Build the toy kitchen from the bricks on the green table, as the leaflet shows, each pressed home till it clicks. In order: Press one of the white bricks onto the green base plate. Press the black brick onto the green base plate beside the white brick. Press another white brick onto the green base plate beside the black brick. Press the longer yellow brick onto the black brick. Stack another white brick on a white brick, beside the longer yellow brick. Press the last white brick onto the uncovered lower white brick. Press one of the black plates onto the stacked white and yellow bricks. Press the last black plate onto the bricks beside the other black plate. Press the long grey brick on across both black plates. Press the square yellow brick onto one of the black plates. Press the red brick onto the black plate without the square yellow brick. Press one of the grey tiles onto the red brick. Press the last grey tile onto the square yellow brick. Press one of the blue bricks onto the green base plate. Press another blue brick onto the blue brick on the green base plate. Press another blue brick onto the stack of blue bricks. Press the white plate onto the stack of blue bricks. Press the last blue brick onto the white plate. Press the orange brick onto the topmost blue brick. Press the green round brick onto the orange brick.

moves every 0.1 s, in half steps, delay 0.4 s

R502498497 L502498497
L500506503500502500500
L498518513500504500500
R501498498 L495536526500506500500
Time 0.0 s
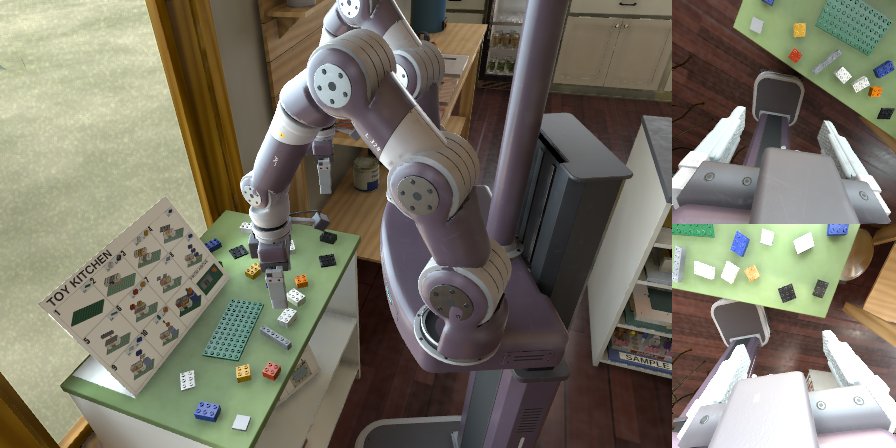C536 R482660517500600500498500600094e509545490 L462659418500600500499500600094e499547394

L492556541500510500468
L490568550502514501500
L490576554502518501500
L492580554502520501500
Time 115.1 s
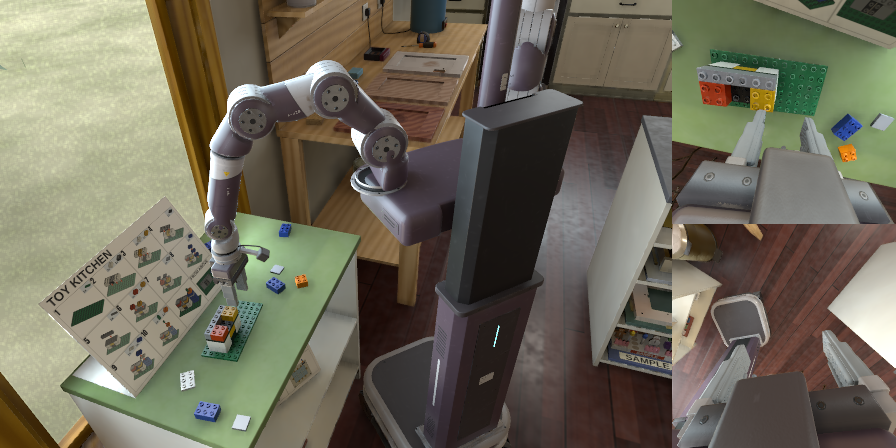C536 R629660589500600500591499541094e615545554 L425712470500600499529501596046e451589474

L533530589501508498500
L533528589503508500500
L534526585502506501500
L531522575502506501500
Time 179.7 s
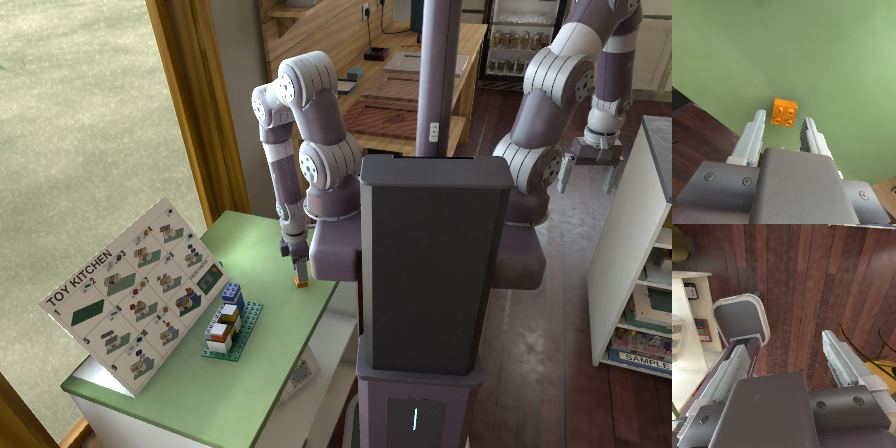C536 R641660492500600500599500488094e612544471 L461726498500600500473500596046e458599500

L500514497
L500508500
L500502500
hold
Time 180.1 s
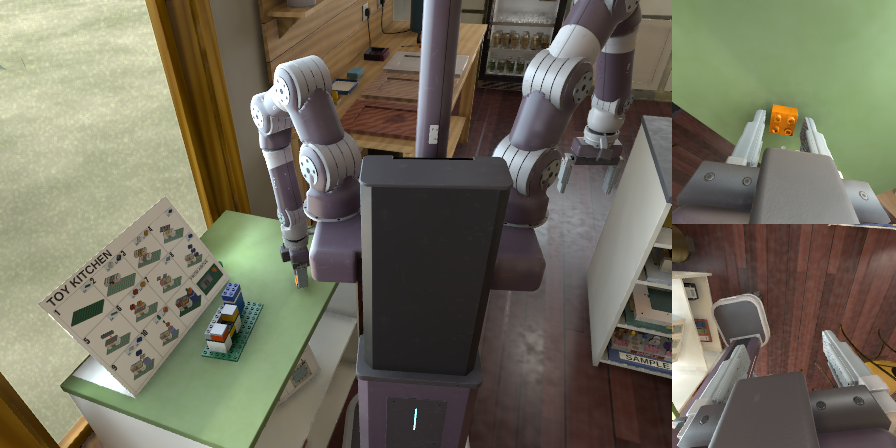C536 R641660492501600500599499488094e611544470 L461731498500600500473500596046e457603502

L500500497500502500460
L500500497500502500460
L500500500500500500466
hold
L498498499
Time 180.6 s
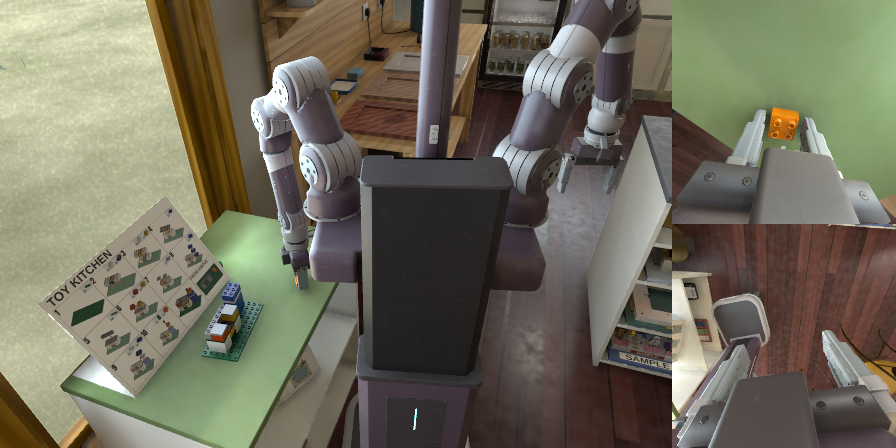C536 R641660492500600500599500488094e611544470 L461732498500600500474500596046e457606502

L497492498
L492482494500502500500
L476472485500508500500
L457464473500514500500
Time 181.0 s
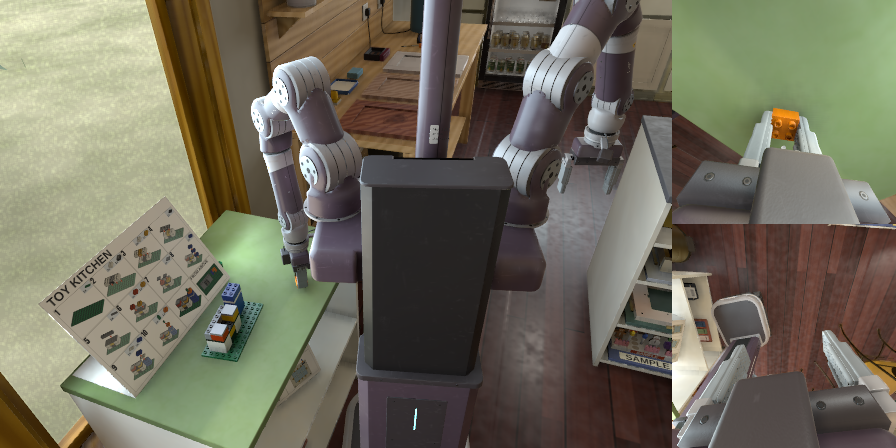C536 R641660492500600500599500488094e611544470 L461732498500600500474500597030e457605502

L440452463500520500500
L431444456500524500500
L429442455498528499500
Re502500501 L427440454497530500500e463444443
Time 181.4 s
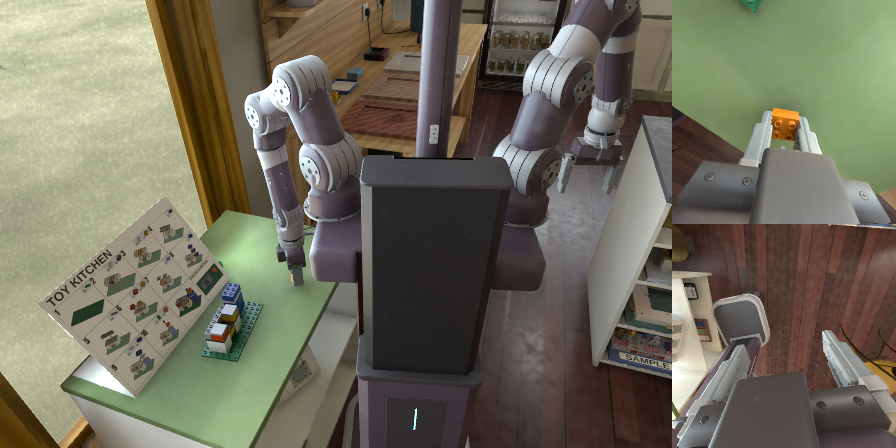C536 R641660492500600500599500488094e611544470 L455727495500600501480499598030e452600497

Re503498500 L424442454499530502500e459446447
L423452456499528502500
L423468460498526499500e480478453
L423482466498522499500e487494458
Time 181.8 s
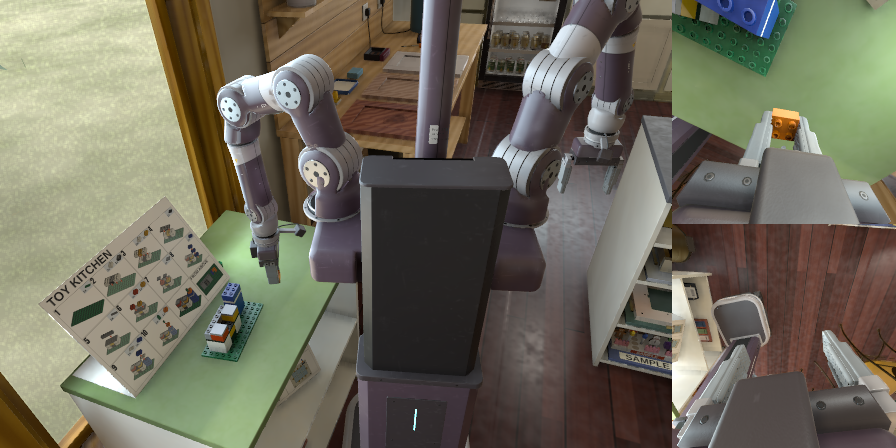C536 R641660492500600500599500488094e612544470 L440714485500600501500499600030e443587483

L439494475502514501500e487504470
Re500500500 L462502484500508503500e489510484
L480502493
L494500498
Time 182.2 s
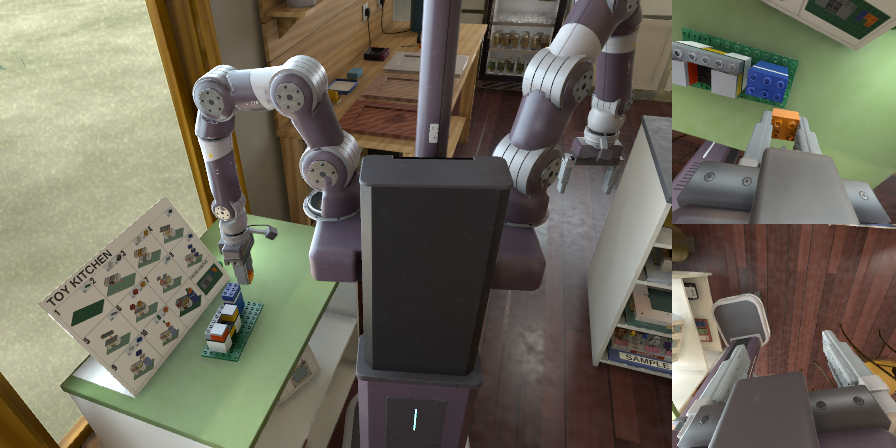C536 R641660492500600500599500488094e612544470 L423707476500600500520500598030e437581473

hold
hold
hold
hold
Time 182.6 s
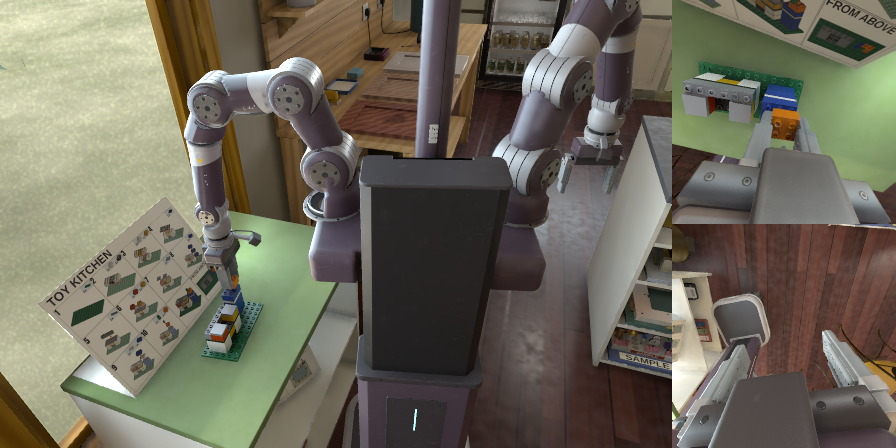C536 R641660492501600500599500488094e612544470 L418707474499600500523500597030e435582470

hold
L500504500500502500500
L500508500498502499500
L500510500
L500514500
L503520500
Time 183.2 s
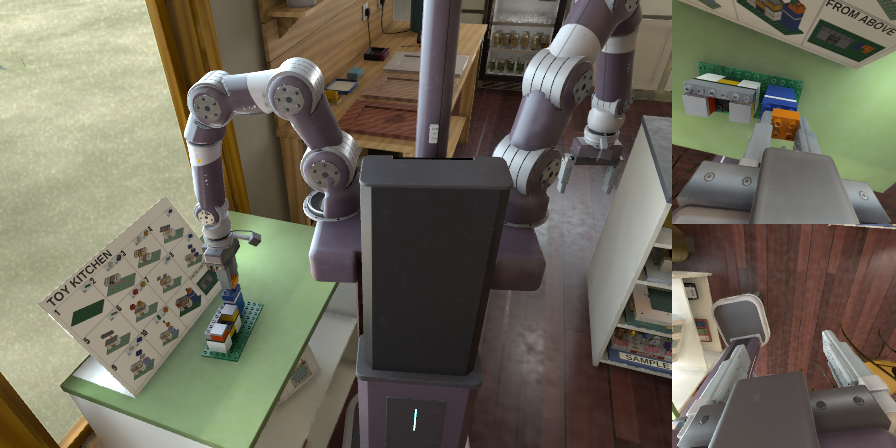C536 R641660492500600500599500488094e612544470 L418708474499600500524500597030e435582470

L506524499
L506526499
hold
L503516500
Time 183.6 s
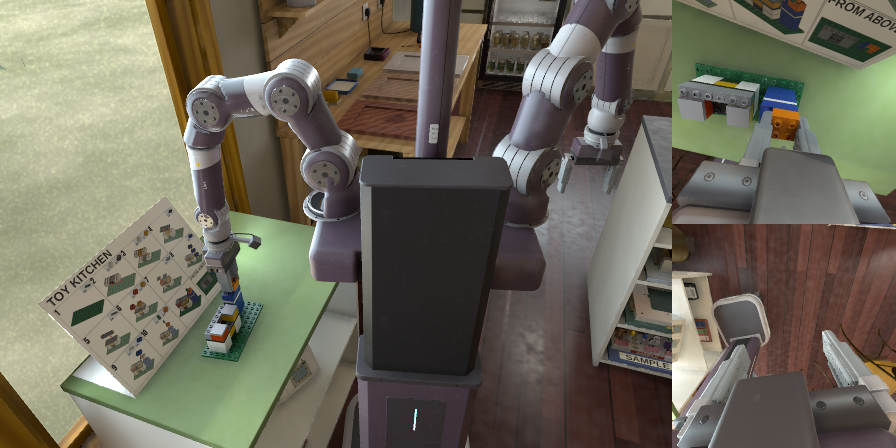C536 R641660492500600500599500488094e612544470 L418710474499600500524500597030e433585471

L501504498
L500502500
hold
hold
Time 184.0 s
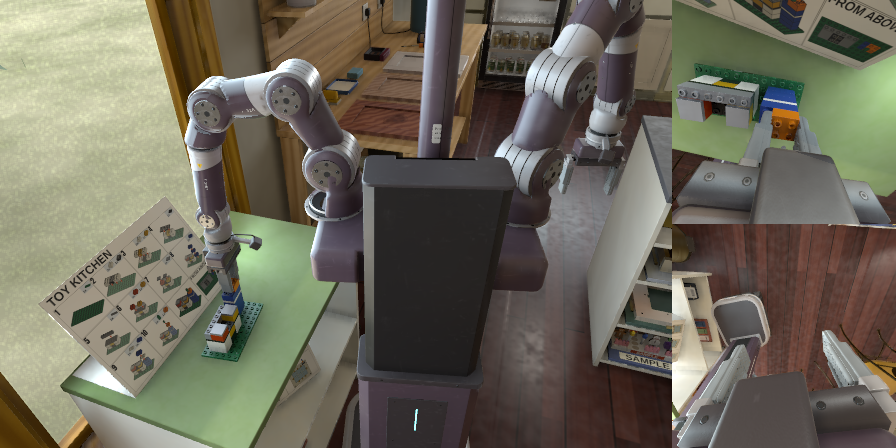C536 R641661492500600500599500488094e612544471 L418710474499600500524500597030e433585471

L501502498500500500511
hold
hold
hold
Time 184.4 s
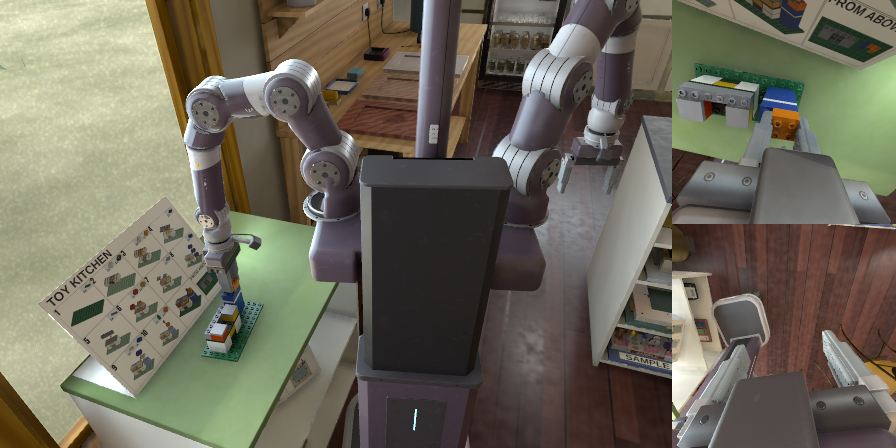C536 R641660492500600500599500488094e611544470 L418710474500600500524500597030e433585471

L502496501
L502480501
L500466500
L500470507500504500500
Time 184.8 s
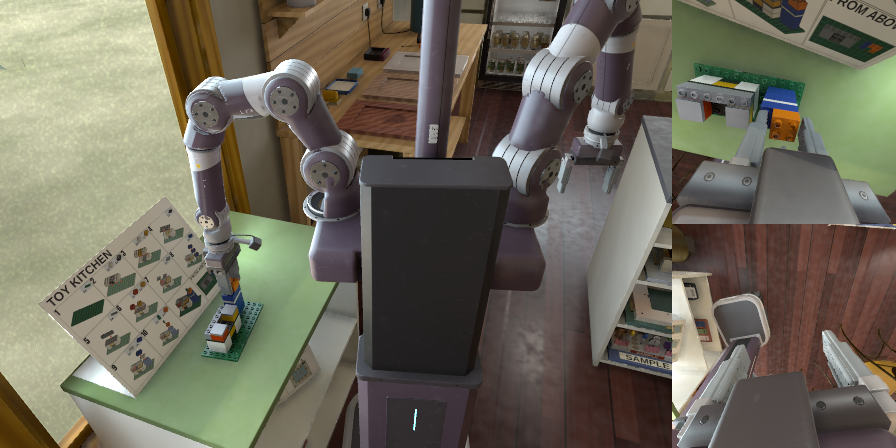C536 R641660492501600500599499488094e612544470 L418711474500600500524500597041e433585471

L503480517500510500500
L499484534500522500500
L500486550501532498489
L501490556501536498500
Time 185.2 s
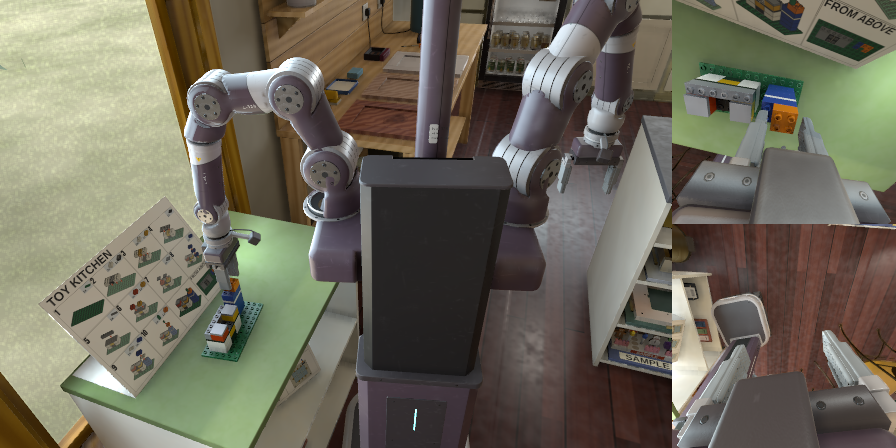C536 R641660492501600500599499488094e612544470 L418705475500600500525500597041e436580471

L501494556500538500500
L502498551500538500500
L502500548501536498500
L500504547501536498500
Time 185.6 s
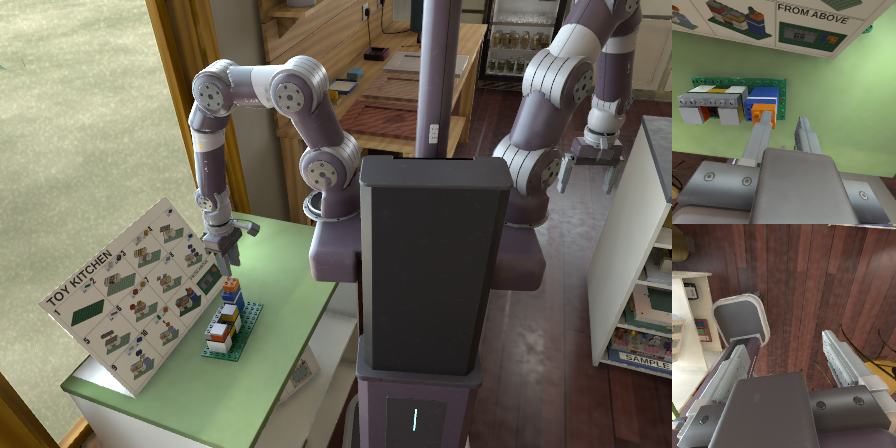C536 R641660492501600500599499488094e612544470 L418702484500600500545500589030e438578478

L501508546501538498500
L499510544502538501500
L499512542502536501500
L497512540500536500500
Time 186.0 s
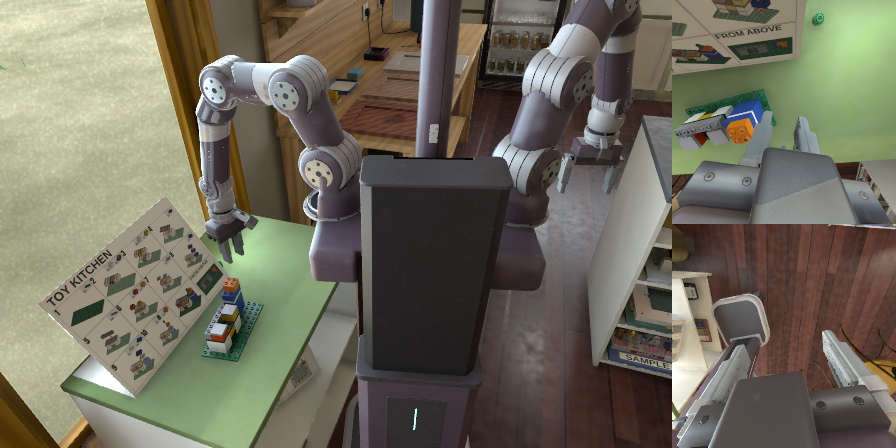C536 R641660492501600500599500488094e612544470 L418702494500600499566500575030e439579483

L496514539501538498500
L494518538503538500500
L493522537502536501500
L487522535502536501500
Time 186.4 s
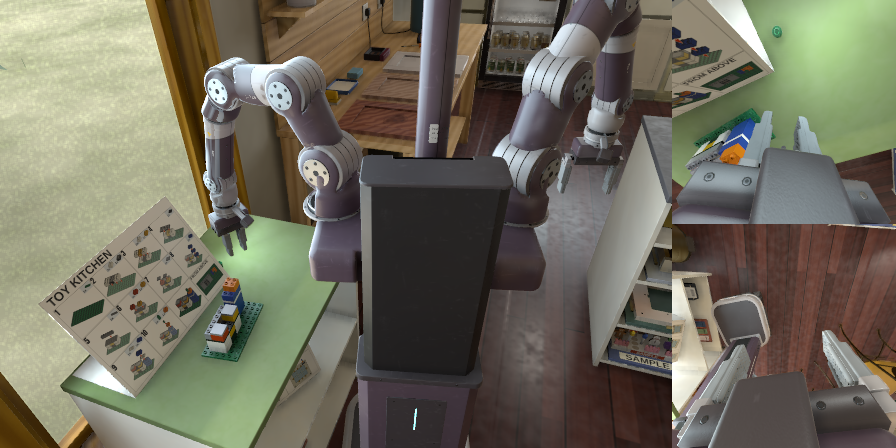C536 R641660492500600500599500488094e612544470 L418706505500600499587500550030e439583492

L482524531500538500500
L477526525500538500500
L470526520502536501500
L465528514502536501500
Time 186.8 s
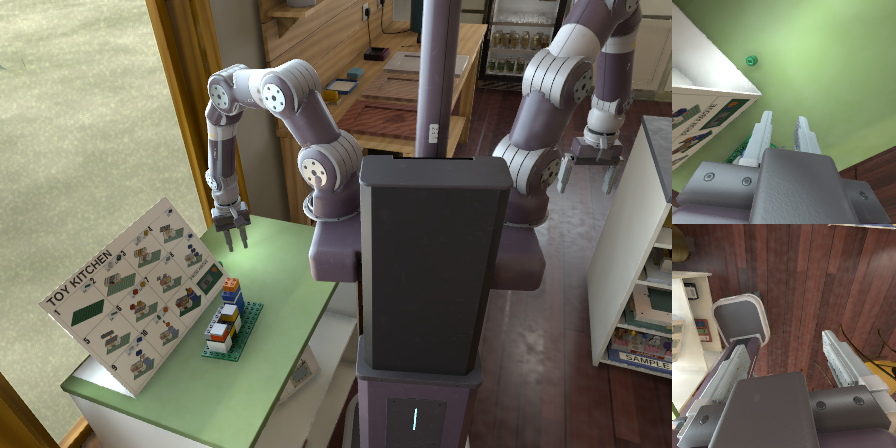C536 R641660492500600500599500488094e612544470 L416710513500600499596500527030e439587496

L461530509502536501500
L458530503502536501500
L457528501500536500500
L460526497500530500500
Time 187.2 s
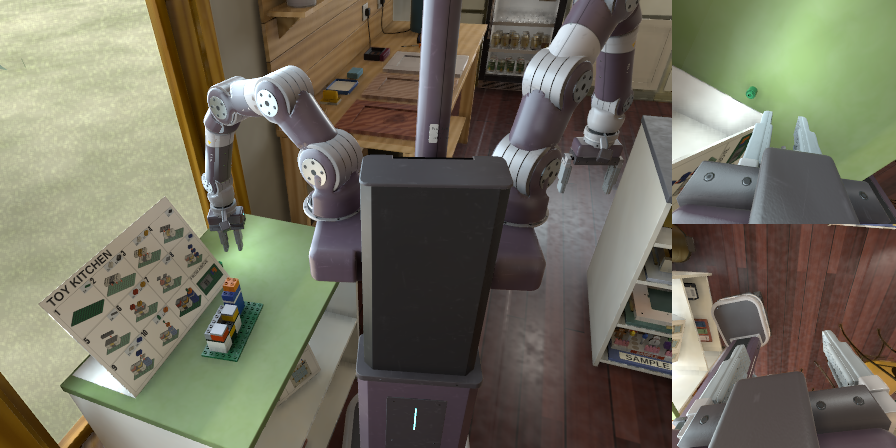C536 R641660492500600500599500488094e612544470 L409717519500600499600500495030e435597500

L465522497502524501500
L482510497
L495500496
hold
